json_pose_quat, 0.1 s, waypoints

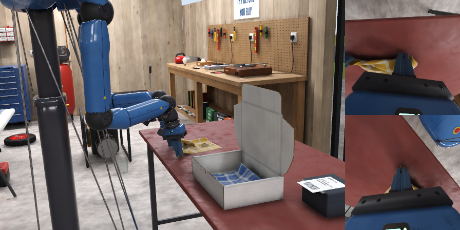R 384 -89 21, 20 0 -98, -79 59 -16, 3. L 387 58 21, 20 0 -98, 21 98 4, 3. Base. Camera -19 -1519 527, 25 94 -22, 96 -27 -5
{"right": {"position": [0.384, -0.089, 0.021], "rotation": [0.088, -0.449, 0.888, -0.046], "gripper": 0.003}, "left": {"position": [0.387, 0.058, 0.021], "rotation": [0.100, 0.107, 0.989, 0.011], "gripper": 0.003}, "base": [0.000, 0.000, 0.000]}

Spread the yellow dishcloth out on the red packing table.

{"right": {"position": [0.385, -0.090, 0.021], "gripper": 0.030}, "left": {"rotation": [0.102, 0.107, 0.989, 0.009], "gripper": 0.030}}
